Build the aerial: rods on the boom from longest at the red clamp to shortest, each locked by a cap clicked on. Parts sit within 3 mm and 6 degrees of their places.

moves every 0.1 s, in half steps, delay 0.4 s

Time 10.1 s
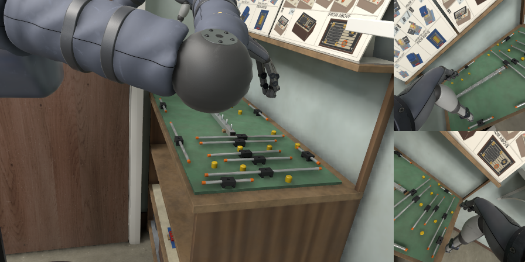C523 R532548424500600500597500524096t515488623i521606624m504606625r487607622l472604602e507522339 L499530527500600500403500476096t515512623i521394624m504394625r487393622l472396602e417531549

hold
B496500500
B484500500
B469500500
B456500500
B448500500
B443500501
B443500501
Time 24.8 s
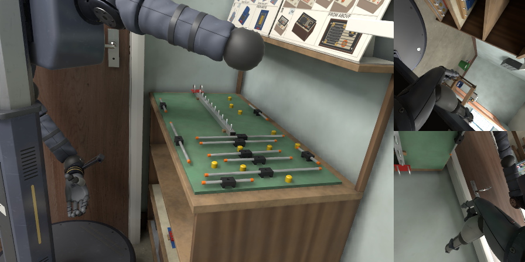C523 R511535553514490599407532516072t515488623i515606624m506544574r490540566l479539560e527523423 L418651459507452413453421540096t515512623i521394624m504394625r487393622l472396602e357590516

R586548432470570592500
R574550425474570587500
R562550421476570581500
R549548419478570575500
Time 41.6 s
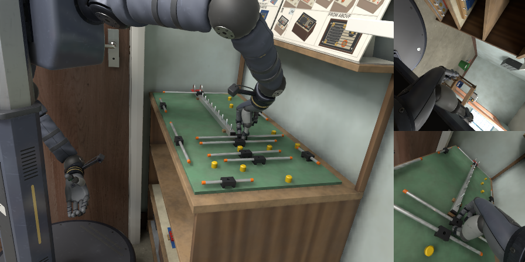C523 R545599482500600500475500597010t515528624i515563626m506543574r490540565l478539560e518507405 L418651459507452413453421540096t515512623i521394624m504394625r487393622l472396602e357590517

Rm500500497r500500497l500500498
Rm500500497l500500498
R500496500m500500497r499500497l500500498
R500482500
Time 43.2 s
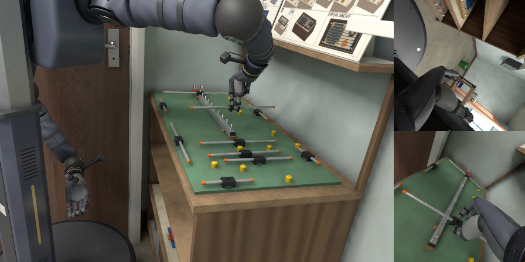C523 R537581508500600499475500597008t515531624i515562625m507545563r490543556l478542551e524511413 L418651459507452413453421540096t515512623i521394624m504394625r487393622l472396602e357590516

R467500604e523524591
R465500603e518520594
R467498604e513516595
R467500604
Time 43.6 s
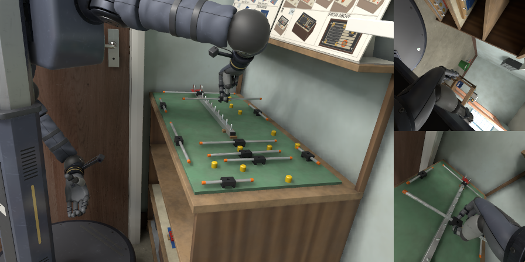C523 R530581531499600500475500597008t515531624i515562625m507545563r490543556l478542551e531518431 L418651459507452413453421540096t515512623i521394624m504394625r487393622l472396602e357590516

R467500604
R467500604
R467502600
R473520582
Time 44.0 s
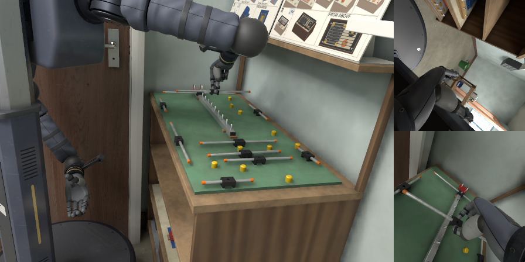C523 R523581553500600500475500597008t515531624i515562625m507545563r490543556l478542551e534522452 L418651459507452413453421540096t515512623i521394624m504394625r487393622l472396602e357590516

R482536559
R492536529e489512532
R497528508
R501514498
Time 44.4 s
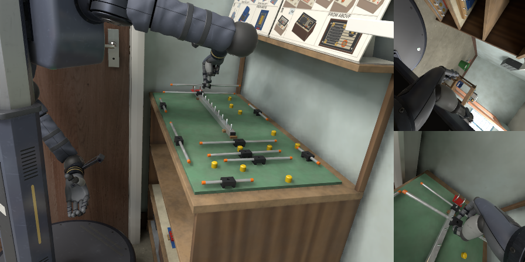C523 R516584576499600499475500597008t515531624i515562625m507545563r490543556l478542551e531526473 L418651459507452413453421540096t515512623i521394624m504394625r487393622l472396602e357590516

hold
hold
hold
R500500500502502501500
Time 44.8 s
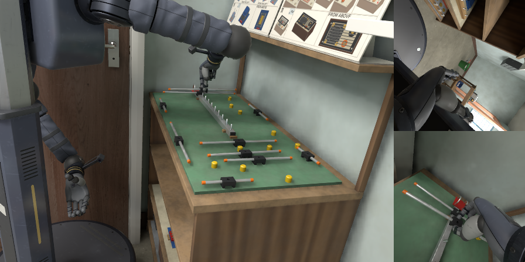C523 R516589578500600500475500597008t515531624i515562625m507545563r490543556l478542551e529528477 L418651459507452412453421540096t515512623i521394624m504394625r487393622l472396602e357590516

R499502502500504503500
R500504500
R500506500
R500508500
R500510500
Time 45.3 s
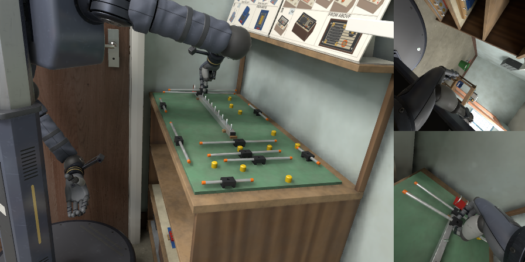C523 R516590578499600500477499597008t515531624i515562625m507545563r490543556l478542551e529529477 L418651459507452413453421540096t515512623i521394624m504394625r487393622l472396602e357590516

R498510499
R498510499
R499510502
R499510502
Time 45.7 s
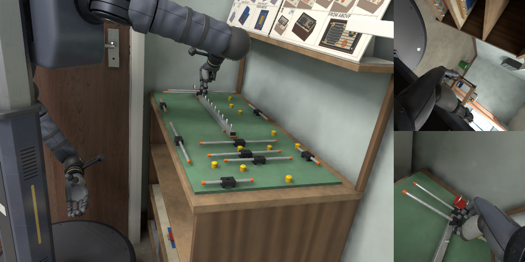C523 R516591578498600500477499597008t515531624i515562625m507545563r490543556l478542551e529530477 L418651459507452413453421540096t515512623i521394624m504394625r487393622l472396602e357590516

R500508500
R500508500
R500510500
R500510500
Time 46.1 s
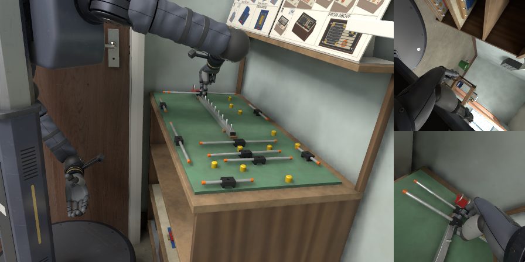C523 R515594578498600500477500597008t515531624i515562625m507545563r490543556l478542551e529531478 L418651459507452413453421540096t515512623i521394624m504394625r487393622l472396602e357590516

R500506500
hold
hold
Rt501508498i501493498
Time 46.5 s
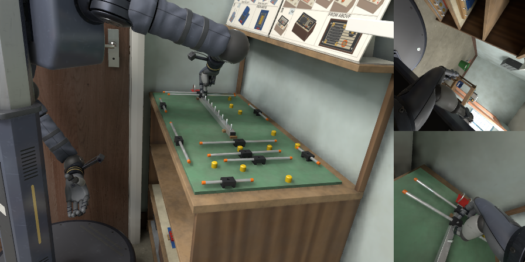C523 R516596578498600500477499597008t515531624i515562625m507545563r490543556l478542551e528532478 L418651459507452413453421540096t515512623i521394624m504394625r487393622l472396602e357590516

Rt500499500i500499500
Rt500498500i500501500
R500498500t500497500i500503500
R500494500t500497500i500504500
R500488500
R500476500i500503500m500499504r500500503l501498502
R502464501502502501500t500499500m500499506r500499504l501497503
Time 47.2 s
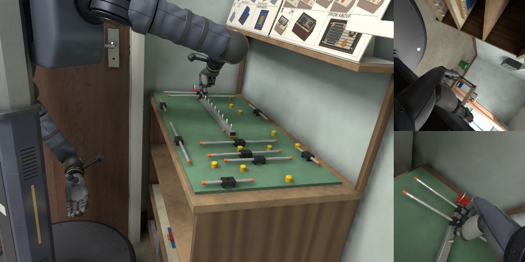C523 R516596578499600500477500597012t515528624i515564625m507545563r490543556l478542551e528532478 L418651459507452413453421540096t515512623i521394624m504394625r487393622l472396602e357590516

R508458503502512501500m500500506r500497504l500498505
R514462505500522500500i500501500m500501504r500498505l500499504
R521476508498530499500m500501504r499500504
R525488510500534500500t501499500m500500502r500500504l501500502e503484507
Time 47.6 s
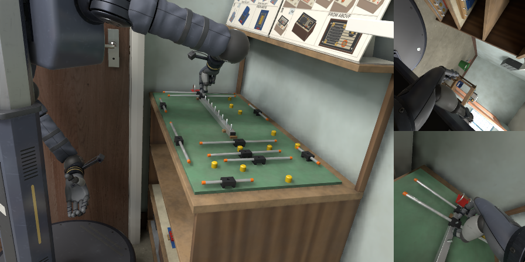C523 R516592578498600500477499597015t515526624i515568625m507544565r490542558l479540552e529530477 L418651459507452413453421540096t515512623i521394624m504394625r487393622l472396602e357590516

R525498510500536500500m500500502r500500502
R526498512500536500500t500499500m500500502r500500502l500500502
R525500510498536499500
R525500510498536499500
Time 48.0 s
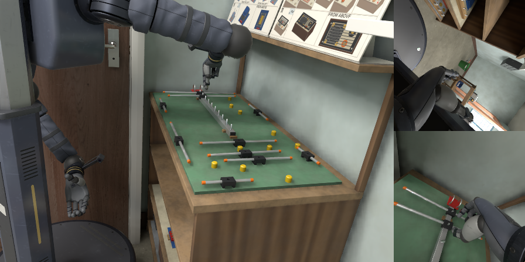C523 R519585580498600501495499600016t515525624i515569625m507545571r490540563l478539557e530526477 L418651459507452413453421540096t515512623i521394624m504394625r487393622l472396602e357590516

R525500510501536498500m500499501
R525500510501536498500
R525500510500538500500
R525500510498538499500
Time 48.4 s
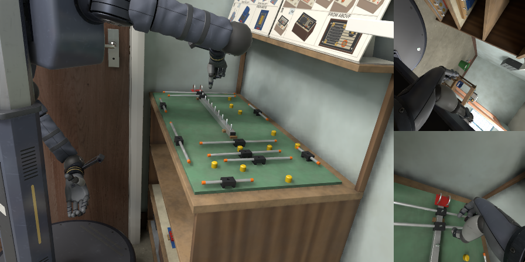C523 R526585582499600501525500597017t515524624i515569625m507544573r490540566l478539559e530526479 L418651459507452413453421540096t515512623i521394624m504394625r487393622l472396602e357590516

R525500510498536499500
R525500510500536500500
R525500510500536500500e490496527
R525500510498536499500
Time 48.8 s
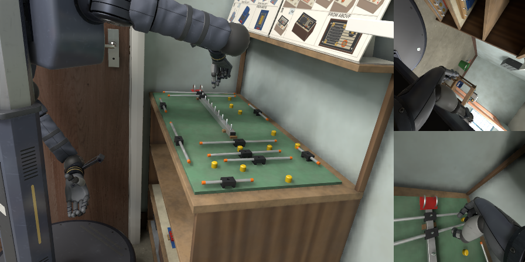C523 R531585584499600501551500586017t515525624i515569625m507543574r490540566l478539559e528527483 L418651459507452413453421540096t515512623i521394624m504394625r487393622l472396602e357590516

R525498510498536499500
R525500510498536499500
R525500510501536498500
R525500510501536498500
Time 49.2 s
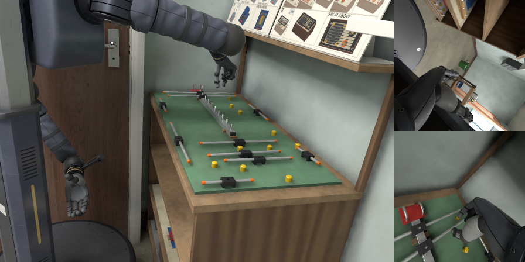C523 R537585587499600501572500569017t515524624i515569625m507543574r490540566l478539559e526527489 L418651459507452413453421540096t515512623i521394624m504394625r487393622l472396602e357590517

R525502510500536500500
R525506510498534499500
R520520510498528499500
R515532506500522500500
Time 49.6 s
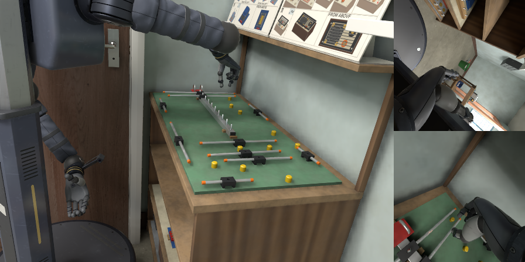C523 R541585589500600501587500550017t515524624i515569625m507543574r490540566l478539559e522528496 L418651459507452413453421540096t515512623i521394624m504394625r487393622l472396602e357590516

R508534503500512500500
R502526501
R500514500
hold
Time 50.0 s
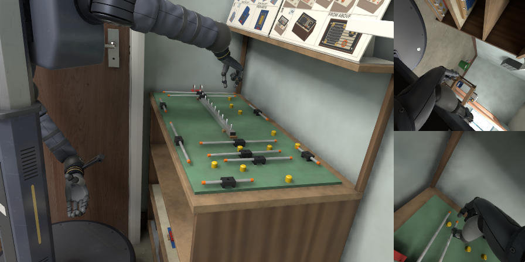C523 R546588591500600500596500528017t515524624i515569625m507543574r490540566l478539559e516529503 L418651459507452413453421540096t515512623i521394624m504394625r487393622l472396602e357590517

hold
hold
R498518499t500504500i500495500
R500534497e494508505
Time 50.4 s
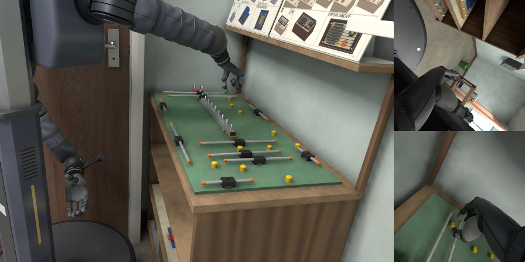C523 R547593591500600500597500525017t515524624i515569625m507543574r490540566l478539559e515531505 L418651459507452413453421540096t515512623i521394624m504394625r487393622l472396602e357590517

R498534499t500504500i500495500
R500522500t500503500i500495500
R500512500t500503500i500495500
R500502500t500503500i500495500
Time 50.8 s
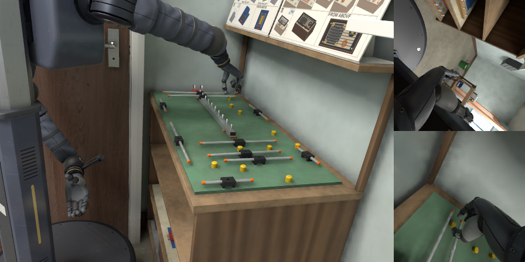C523 R547597591500600500597500525012t515527624i515566625m507543574r490540566l478539559e514532505 L418651459507452413453421540096t515512623i521394624m504394625r487393622l472396602e357590516

Rt500503500i501495500
R500498500t500504500i501494500
R500484500t500502500i500496499
R498466499t501507498i501493497m500500498r500500498l501501499
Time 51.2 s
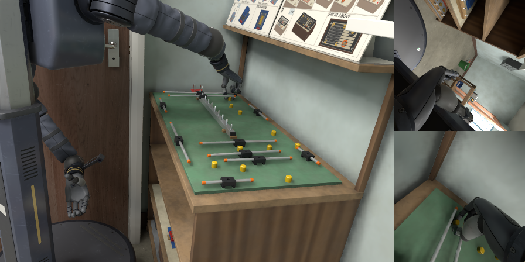C523 R547600591500600500597500525006t515531624i515560626m507543574r490540566l478539559e513533505 L418651459507452413453421540096t515512623i521394624m504394625r487393622l472396602e357590516

R487444498500498500500t501512496i502489495m500500497r500500497l501501497
R470434498500492500500i502490496m500500497
R442446498500482500500t501512497i502489497m500500497r500500497l501500498
R416470496500474500500m500500497r500500497l500500498
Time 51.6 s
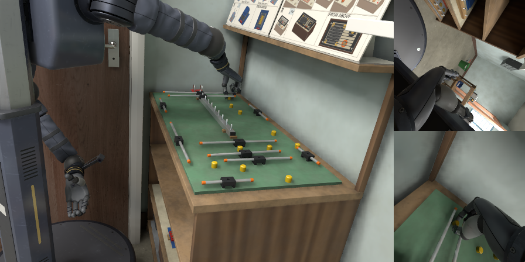C523 R547595591500600500597500525005t515531624i516558625m507544573r490541565l479539558e514532505 L418651459507452413453421540096t515512623i521394624m504394625r487393622l472396602e357590516

R405490495499472502500m500500497l500500498e513496482
R405500495499472502500i502488496m500500497r500500497l500500498e507498490
R412506496500474500500m500500497l500501498e503504492
R425512495500478500500
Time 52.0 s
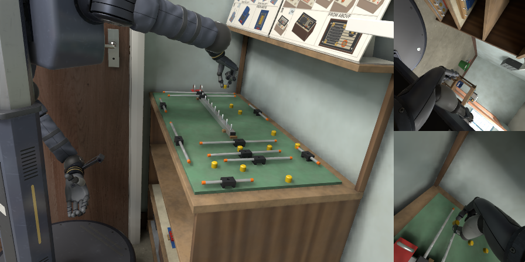C523 R532585590500600501592499539004t515532624i516558626m507544569r490540561l479540555e519529500 L418651459507452413453421540096t515512623i521394624m504394625r487393622l472396602e357590516

R451516497499486502500m500500497r500501498l500501498
R477518498499492502500
R494512501
Rm500501499r499501499l500501499
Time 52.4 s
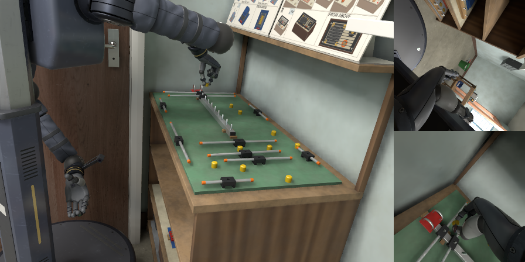C523 R516586589501600501584499554004t515532624i517558626m507544566r490540559l478541553e520529498 L418651459507452413453421540096t515512623i521394624m504394625r487393622l472396602e357590516

hold
hold
R498500499501500498500t502511497r500501499
R498502499502500494500
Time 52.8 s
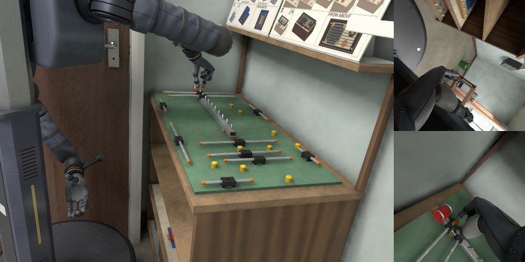C523 R513589589500600500582500557004t515532624i517558626m507545563r490542557l478542551e519531498 L418651459507452413453421540096t515512623i521394624m504394625r487393622l472396602e357590516

R498504499
R500506500500500497500
R500508500
R500508500
R500508500
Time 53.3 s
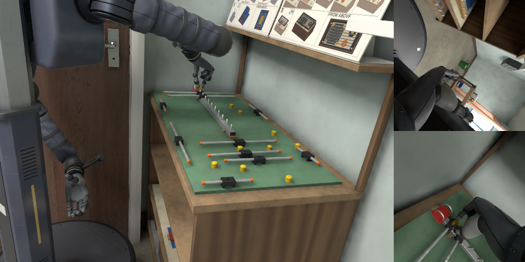C523 R513589589503600501582497557004t516532624i517558626m507545563r490543556l478542551e519531498 L418651459507452413453421540096t515512623i521394624m504394625r487393622l472396602e357590516

R500508500
R500506500
hold
hold
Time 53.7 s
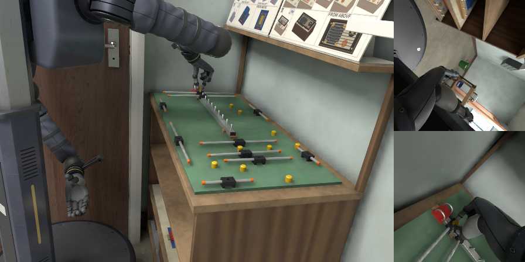C523 R513591589503600501582497557004t516532624i517558626m507545563r490543556l478542551e519532499 L418651459507452413453421540096t515512623i521394624m504394625r487393622l472396602e357590516

hold
Rt501506498i500494498
Rt500499500i500499500
R500498500t500498500i500501500
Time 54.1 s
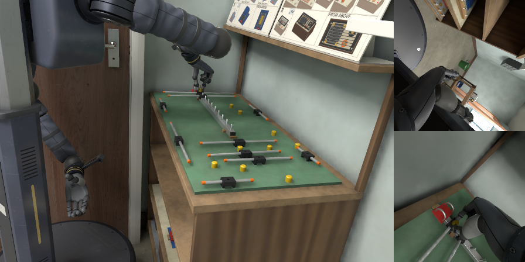C523 R513592589503600501582497557004t516532624i517558626m507545563r490543556l478542551e518532499 L418651459507452413453421540096t515512623i521394624m504394625r487393622l472396602e357590516

Rt500497500i500503500
R498494499t500497500i500504500
R498490499t500496500i500507500m500500502r500499502l500499501
R500484500t499499500i499505500m500499505r500497503l500500503
R497482498i499503499m500500506r500498506l500499503
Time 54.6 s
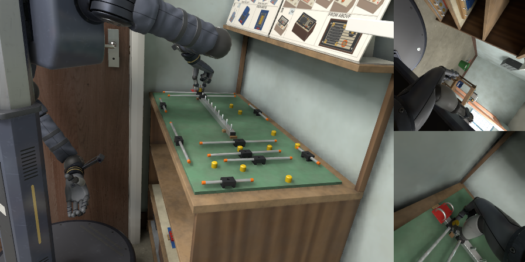C523 R513592589503600501582497557008t516530624i517560626m507545563r490543556l478542551e518532499 L418651459507452413453421540096t515512623i521394624m504394625r487393622l472396602e357590516

R485486489i499500499m499500506r500499504l501498506
R475492480m499501504r500500503
R481500482m500500502r500500502l500500503
R490506490m500500502r500500502l500500502
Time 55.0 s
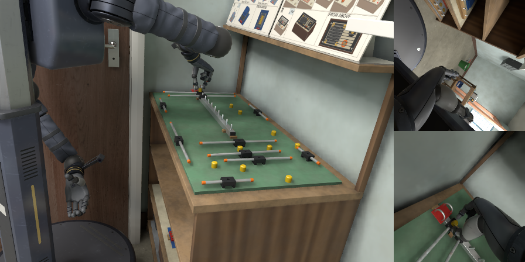C523 R513589589503600501582497557013t515527624i516566626m507544568r490540559l478541553e519531498 L418651459507452413453421540096t515512623i521394624m504394625r487393622l472396602e357590516

R497514498r500500502e499500502
R500522500m500500502r500500502
R500530500r500500502
R497544498
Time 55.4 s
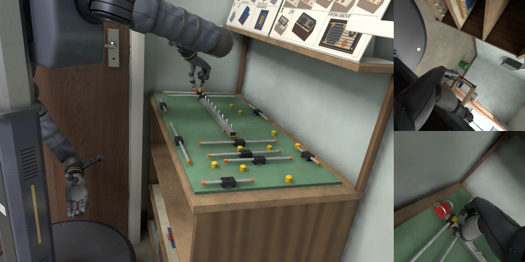C523 R509588586503600501582497557012t515528624i516566625m506544572r490540563l478540558e520532497 L418651459507452413453421540096t515512623i521394624m504394625r487393622l472396602e357590516

R498546496i499503502m500499501
hold
Ri499504503
Ri499505502
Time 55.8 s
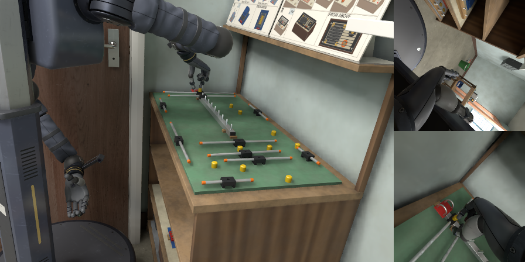C523 R509590586504600503583495556011t515528624i515564624m506544573r490540565l478539559e519532497 L417651458507452412453421539096t515512623i521394624m504394625r487393622l472396602e357590516

R496540495t500496500i499511502
R498520496t500494500i499515502
R498498496i499516502
R502484494495496504500i500515502
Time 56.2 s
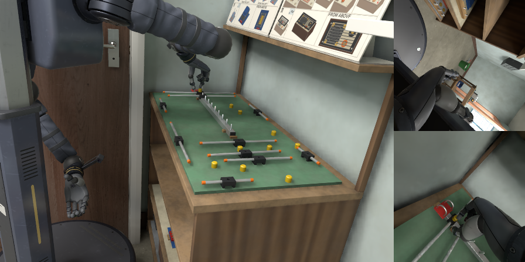C523 R509590586506600504583493556010t515528624i515563625m507543574r490540566l478539559e519533497 L417651458507452412453421539096t515512623i521394624m504394625r487393622l472396602e358590516

R501476488498492503500i500509500
R497478470499482502500i500496499e525480469
R496488455500470500500i500493499e533484447
R494496446500464500500i500494499e535486434
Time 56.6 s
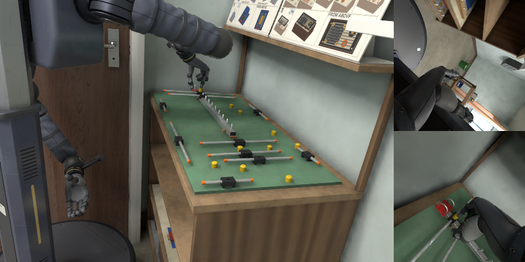C523 R509588585504600501581496558024t515522624i515579627m506543574r490540566l478539559e520532496 L418651459507452413453421540096t515512623i521394624m504394625r487393622l472396602e357590516

R495498445499464502500i500497500
R495500445499462502500
R494500444499462502500i500499500
R494500444499464502500
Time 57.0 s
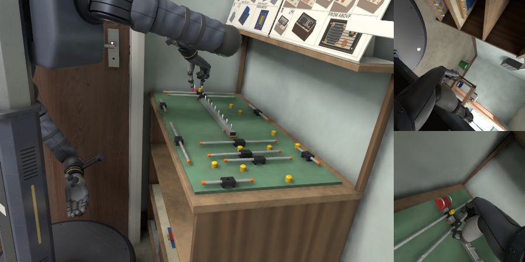C523 R508585577503600502569496572022t515522624i515574625m506543574r490540566l478539559e526528486 L418651459507452413453421540096t515512623i521394624m504394625r487393622l472396602e357590516

R494500444500464500500
R494502444500462500500
R495500445499462502500
R495500445499462502500
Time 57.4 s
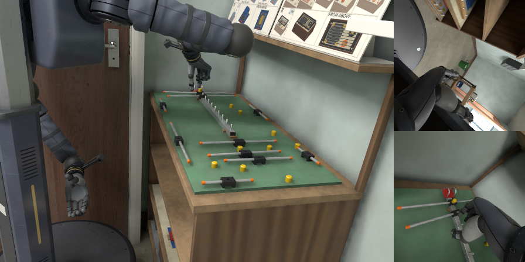C523 R506585563502600502544497590021t515522624i515572625m506543574r490540566l478539559e532526470 L418651459507452413453421540096t515512623i521394624m504394625r487393622l472396602e357590516

R495500445499464502500
R495500445499464502500
R494498446500462500500e501472441
R494500446500462500500e497472449
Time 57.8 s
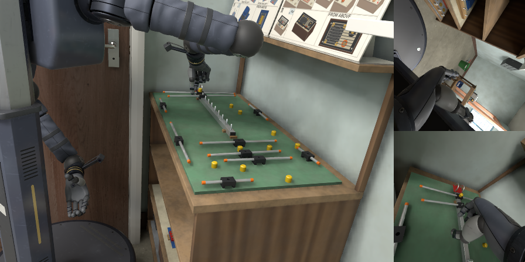C523 R505585551502600502516498599021t515522624i515572625m506543574r490540566l478539559e534523455 L418651459507452413453421540096t515512623i521394624m504394625r487393622l472396602e357590516

R494500444499462502500
R494500444499464502500
R495500445499464502500
R495500445500462500500
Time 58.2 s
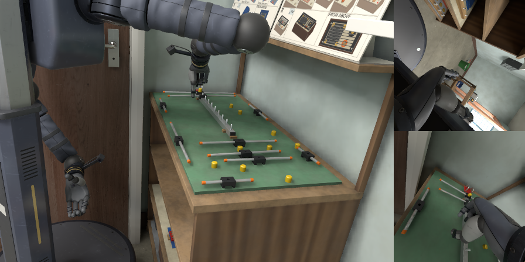C523 R504585539501600502488498599021t515522624i515572625m506543574r490540566l478539559e534517443 L418651459507452413453421540096t515512623i521394624m504394625r487393622l472396602e357590516

R495500445500462500500
R493502445499462502500
R493502445497462500500
R495500445498462499500
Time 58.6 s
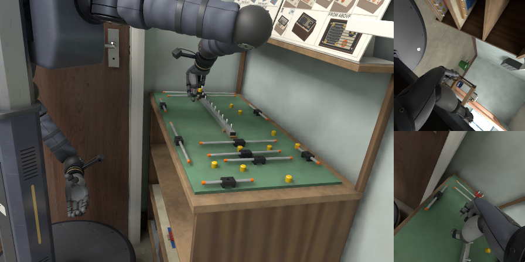C523 R503585527500600502462498592021t515522624i515572625m506543574r490540566l478539559e532514431 L418651459507452413453421540096t515512623i521394624m504394625r487393622l472396602e357590516

R495500445500460500500
R494500444500460500500
R495500445500462500500
R494500446500462500500
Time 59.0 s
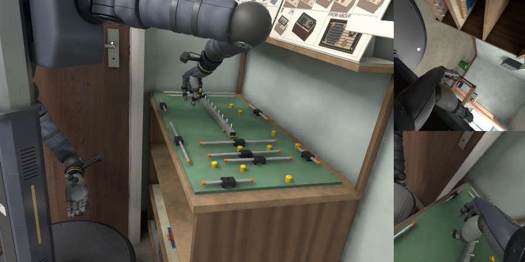C523 R501585516500600501440499580021t515522624i515572625m506543574r490540566l478539559e529513423 L418651459507452413453421540096t515512623i521394624m504394625r487393622l472396602e357590516

R494500446498462499500
R494500444497462500500
R494500444497464500500
R495500445500464500500
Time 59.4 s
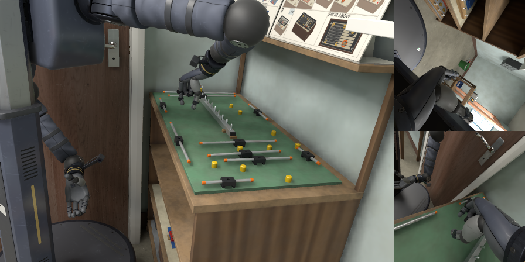C523 R500585502499600502418498557021t515522624i515572625m506543574r490540566l478539559e526512417 L418651459507452413453421540096t515512623i521394624m504394625r487393622l472396602e357590516

R494500446500462500500
R493500445498462499500
R495500445498462499500
R495500445498464499500
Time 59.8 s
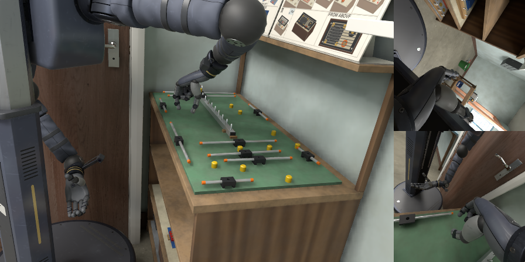C523 R499585492499600501406499535021t515522624i515572625m506543574r490540566l478539559e523510412 L418651459507452413453421540096t515512623i521394624m504394625r487393622l472396602e357590516

R493500445497464500500
R493502445499462502500
R496506448500464500500
R497516453498468499500
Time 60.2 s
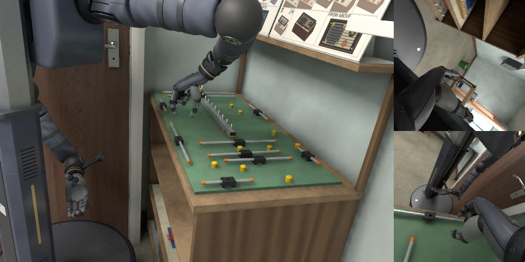C523 R497585478500600500400500504021t515522624i515572625m506543574r490540566l478539559e521509408 L418651459507452413453421540096t515512623i521394624m504394625r487393622l472396602e357590516

R495526462498474499500
R497530480500486500500
R499526494
R500516500
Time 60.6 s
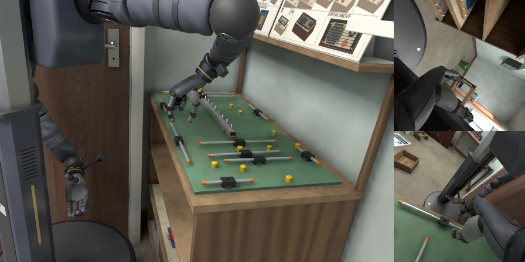C523 R496587468500600500402500481021t515522624i515572625m506543574r490540566l478539559e519508405 L418651459507452413453421540096t515512623i521394624m504394625r487393622l472396602e357590516

hold
hold
hold
R500518500t500505500i500495500
